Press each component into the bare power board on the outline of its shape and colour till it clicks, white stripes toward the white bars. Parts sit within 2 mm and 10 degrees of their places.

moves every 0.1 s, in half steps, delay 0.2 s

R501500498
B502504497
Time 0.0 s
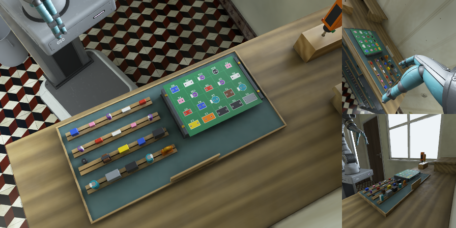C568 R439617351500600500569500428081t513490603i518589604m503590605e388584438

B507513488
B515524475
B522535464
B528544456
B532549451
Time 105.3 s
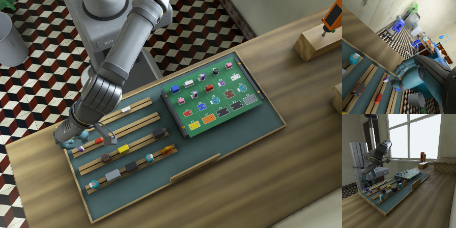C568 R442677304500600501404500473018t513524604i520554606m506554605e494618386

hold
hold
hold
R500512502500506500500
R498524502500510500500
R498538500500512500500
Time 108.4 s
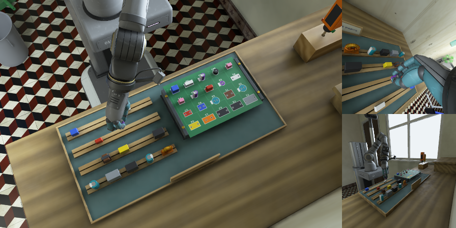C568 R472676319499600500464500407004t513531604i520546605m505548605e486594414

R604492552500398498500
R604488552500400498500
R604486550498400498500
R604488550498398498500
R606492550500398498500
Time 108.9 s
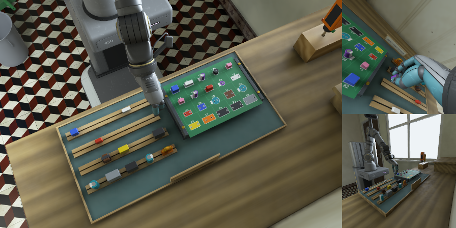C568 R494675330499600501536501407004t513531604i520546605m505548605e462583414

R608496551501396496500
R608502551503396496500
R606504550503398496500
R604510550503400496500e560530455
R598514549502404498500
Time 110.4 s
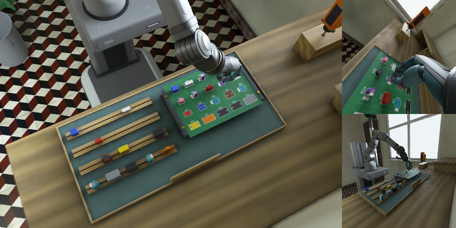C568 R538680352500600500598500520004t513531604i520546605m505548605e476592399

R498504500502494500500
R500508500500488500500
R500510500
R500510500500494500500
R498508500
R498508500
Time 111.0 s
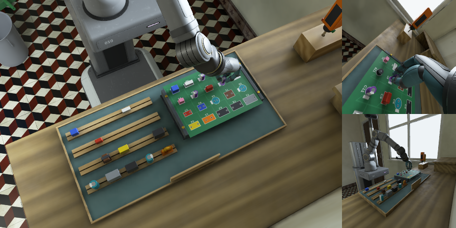C568 R538681352500600500597500525004t513531604i520546605m505548605e476593398

R498506500
hold
hold
hold
R498506500t501517493i498491496m500491496
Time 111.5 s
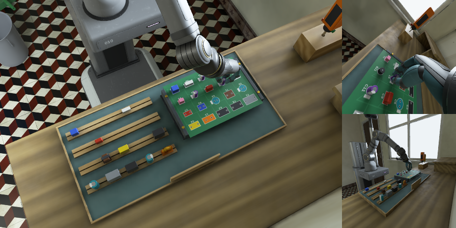C568 R538683353500600500597500525004t513531604i520546605m505548605e477594397

R498514500t501519492i498489495m500490495
R498524502t501520492
R496532501
R496532501i497492496
Rt503520492
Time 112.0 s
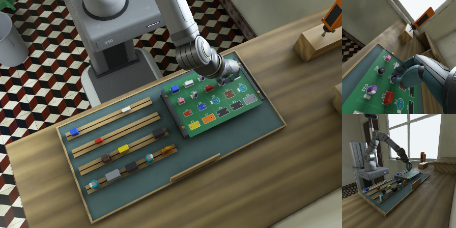C568 R538684352501600500597499525003t512531604i521544604m506548604e477594397

hold
R498526502
hold
hold
R498512500t502511497i499496499m499494498
R498500500t501500500i500501500m500499500
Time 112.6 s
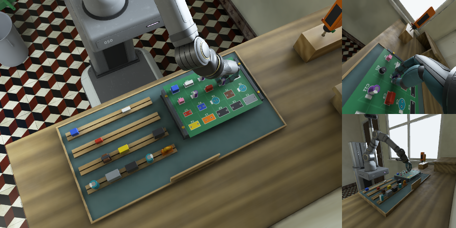C568 R538685353501600500597499525002t510531604i519543604m506549604e477594396

R498498500t500499500m500501500
Rt501499500i500502500m500502500
Rt500498500i500502500m500502500
R498494500i500502500m500502500
R496474497500504500500i500502500
R491446496500512500500
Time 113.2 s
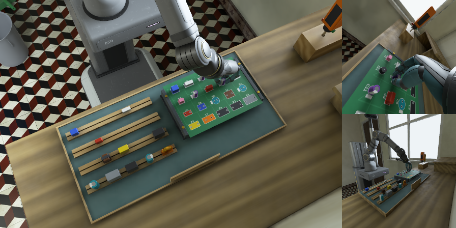C568 R538684353500600500597500525007t510528604i520545604m506551605e477594397

R475418491500530500500
R454402486500548500500t501498500i500503500m500502500
R427406479500560500500t501497500i500505501
R404424472500564500500t502497500i500506501
R386450466500566500500
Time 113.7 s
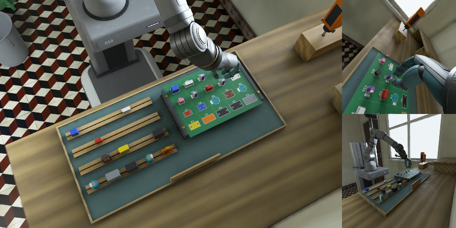C568 R535673352500600500599500512011t510527604i520548604m506553605e471588403

R377474462500566500500i500503501m499501501
R371496461502566500500
R371510461502566500500
R373522462500566500500
R373532462500566502500
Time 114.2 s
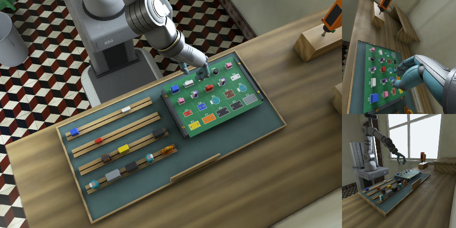C568 R512663345500600500594500465018t512524604i520554605m506555605e455582414

R375540464500566502500
R379546465500566502500
R390548467500560500500
R406548472500552502500
R425544476500538502500
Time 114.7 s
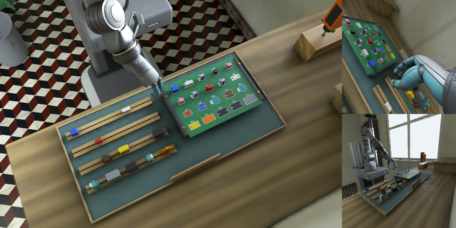C568 R485669337500600500566500425018t512524604i520555605m505555606e448581419

R446538483500522502500
R466530489
R483524494
R493516496
R498510498
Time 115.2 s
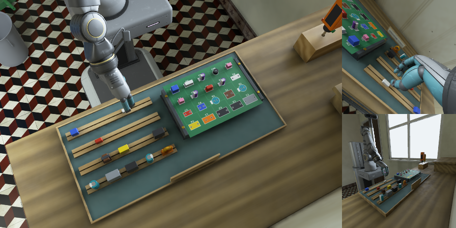C568 R470678333500600500545500411018t512524604i520555605m505555606e450581415

hold
hold
hold
R500500500
hold
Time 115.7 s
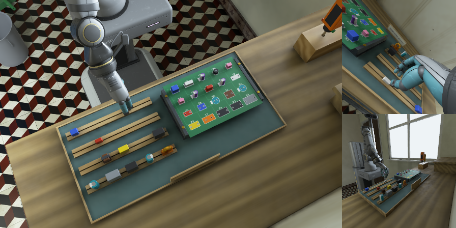C568 R470680333500600500545500411018t512524604i520555605m505555606e451581413

hold
R500512498
R498526498
R498540498
R498546500
R498542500
R500532500t500501501i500497500m500497500
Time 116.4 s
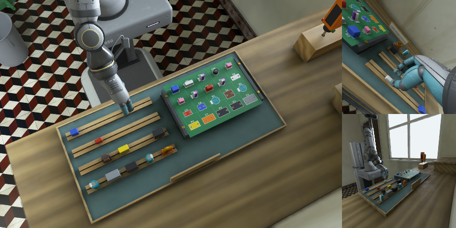C568 R470685333500600500545500411018t512524604i520555605m505555606e453582410

R500520498t500504501i500494500m500494500
R500512498
Rt500506500i500494500m500494500
Rt500506500i500494500m500494500
Rt500501500m500494500
